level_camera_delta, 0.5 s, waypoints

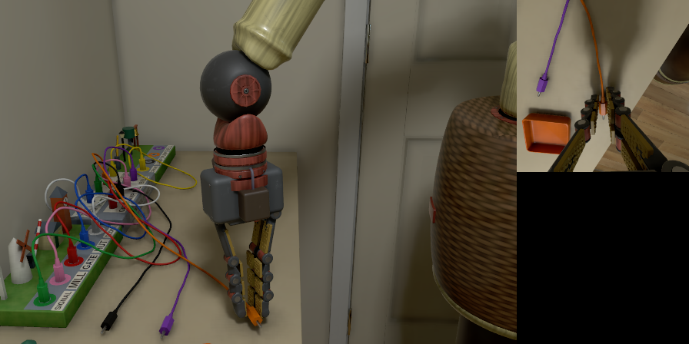R -17 399 566, 4 100 -8, 92 0 40, 13. Base. Camera 433, 0 36 93, 100 1 0

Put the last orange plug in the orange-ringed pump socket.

R480440580500547500488 B501500500
